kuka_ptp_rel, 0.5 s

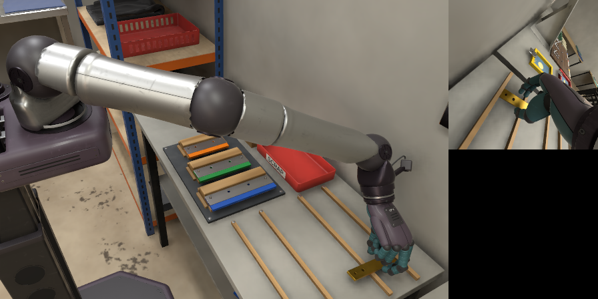R joints 46 93 51 35 82 -67 -94, 600 -453 883, -14 2 -99, 2 -100 -2, 32, tips 15 23 125, 24 71 126, 6 70 125, -10 40 66, -22 39 60. Torso joints 838. Base. Camera 76 -731 1552, 36 71 -61, 89 -46 0

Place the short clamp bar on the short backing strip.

PTP_REL {A1 -0.23, A2 1.14, A3 -0.27, A4 -0.95, A5 -0.23, A6 0.77, A7 0.06}
GRIP(32.1)
